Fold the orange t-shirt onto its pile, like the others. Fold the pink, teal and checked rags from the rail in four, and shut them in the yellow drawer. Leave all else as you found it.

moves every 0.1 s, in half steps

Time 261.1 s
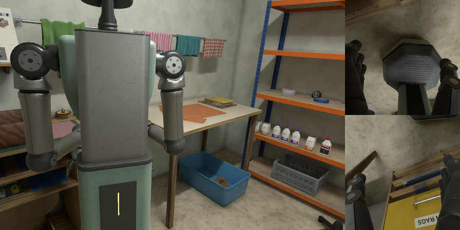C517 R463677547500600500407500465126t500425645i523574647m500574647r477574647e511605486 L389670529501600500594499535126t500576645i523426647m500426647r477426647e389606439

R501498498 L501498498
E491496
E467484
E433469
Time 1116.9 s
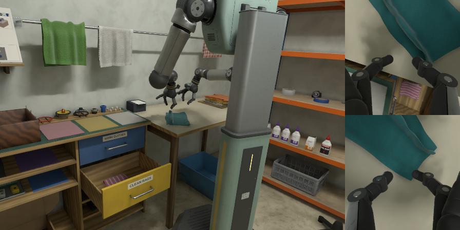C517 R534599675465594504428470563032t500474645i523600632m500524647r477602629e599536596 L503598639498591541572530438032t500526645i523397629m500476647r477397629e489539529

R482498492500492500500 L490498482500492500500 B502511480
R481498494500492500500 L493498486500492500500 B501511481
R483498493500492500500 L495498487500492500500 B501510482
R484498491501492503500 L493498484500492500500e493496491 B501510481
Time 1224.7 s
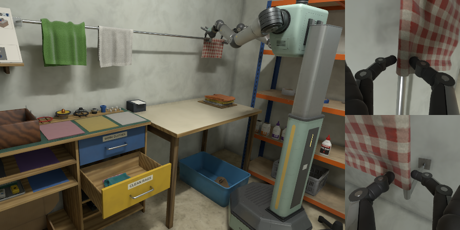C517 R624482839453547575469412535027t500477645i523603629m500522647r477603629e705482730 L579479801471544585531588465021t500521645i523399630m500482646r477399630e613485668

R498492499t500506498i500494505m500491497r500494505 Li500499499m500502500r500499499
Ri500494505r500494505 L500500496t500496499i500498499m500507498r500501501
R498496496t500504499i500494505r500494505 Lt500495499i500502501r500505504
Ri500494505m500495499r500494505 Li500505504m500508498r500506505
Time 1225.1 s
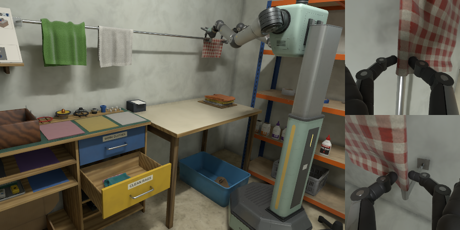C517 R623481840453547575469412535017t500482643i523596634m500517645r477597634e705481730 L579479801471544585531588465017t500519644i523401633m500484646r477401632e613485668

Rt500502500i500493505r500493505 Li500506505r500506505
Ri500493504m500495499r500496503 Li500507505r500506504
Rt500502500 Lt500496499i500505503r500504503
Ri500495503m500494499r500498501 Lm500509497r500503502
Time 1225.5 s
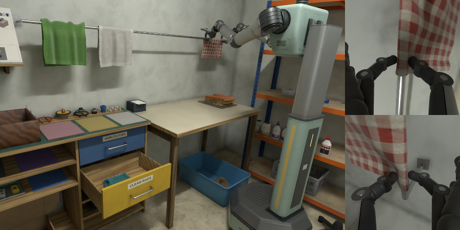C517 R623481840453547575469412535016t500483643i523588640m500517646r477591638e705481730 L579479801471544585531588465017t500518644i523410639m500484647r477408638e613485668

Rt500502500i500494503r500499500 Li500504502r500504502
Rm500494498r500499500 Li500506504r500503502
Rt500503500m500493498r500497502 Li500507504r500503502
Rr500495503 Lr500504502
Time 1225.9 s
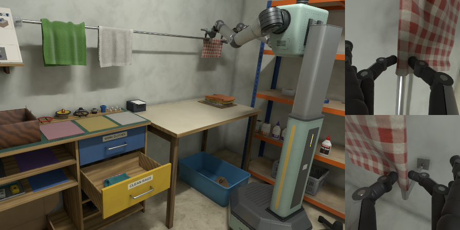C517 R623481840453546575469412535016t500483644i523582643m500517646r477588640e705481730 L579479801471544585531588465017t500518645i523416642m500484647r477412640e613485668

Rt500503499 Li500502501r500502501
Rt500504499 Li500501500r500502501
Rm500492498r500498501 Lr500503501
Rr500498501
hold
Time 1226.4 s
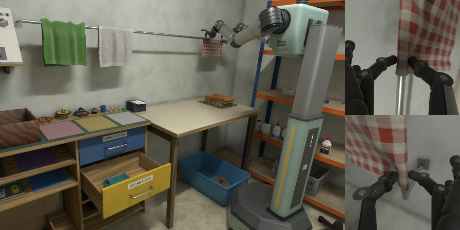C517 R623481840453547575469412535015t500484644i523582643m500517646r477583643e705481730 L579479801471544585531588465017t500518645i523418643m500484647r477417643e613485668

Rr500498501 Lr500501501
hold
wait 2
R499494497 L499498494
R499492497t500501499i500506497m500494498r500506497 L499494494t500497499i500494497m500506498r500494496
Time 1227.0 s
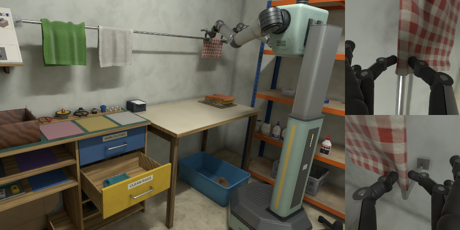C517 R623481840453547575469412535015t500483644i523582643m500516646r477583643e705481730 L579479801471544585531588465017t500518645i523418643m500484647r477418643e613485668

R499490497500498500500t500498500i500515491m500500499r500513492 L498494496501500498500t500501500i500488493m500500499r500487492
R499488497t500497500i500514491m500502500r500513491 L498492496t500502500i500483489m500498500r500487491
R499488497t500495501i500513491m500507501r500511492 L498492496t500505500i500485489m500494500r500487491
R498490496t500495500i500509493m500506501r500510492 L498492496r500490492
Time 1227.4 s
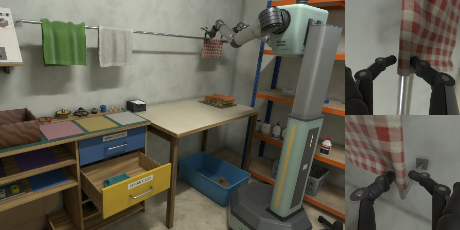C517 R623479840452547574468412535024t500478645i523599632m500519646r477597634e704479730 L579478801472544585532588465024t500522645i523400631m500481646r477402633e613485668

R496494495 L498494496t500503500
R496496495m500501500 L498498496t500502500
R497498498 L497500498r500498498
R497498498499500502500 L497500498
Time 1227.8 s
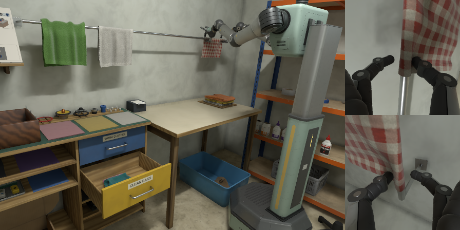C517 R623479841452547574468412535029t500475645i523602629m500521647r477602630e704478730 L579478802472544585532588465029t500525645i523397629m500478646r477399631e613484668

R497500498 L498498496t500499500
R498500496500500500500t500501500m500498500 L498500496t500498500m500501500r500498498
R499500494t500501500m500499500 Lt500499500
R500502493t500504499i500499501m500494498r500498502 L500502493t500496499i500503503m500506499r500500499
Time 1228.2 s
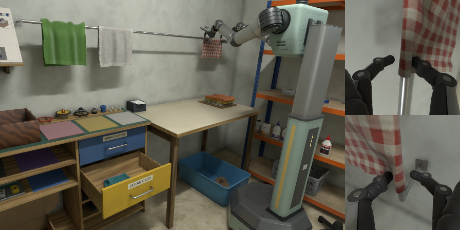C517 R622480841452547574469412536028t500474645i523602629m500520646r477602629e703478730 L578478802472544585532588465027t500524645i523397629m500479646r477400631e613483668

R503504492t500501500i500500499m500499500r500500499 L503504492t500499500i500501500m500501500r500498498
R503504492t500504500m500496500 L503504492t500496500m500503500
R502502494t500504500i500501499m500497501 L504502493t500496500i500499499m500503500
R502502494t500505500 L502502494t500496500
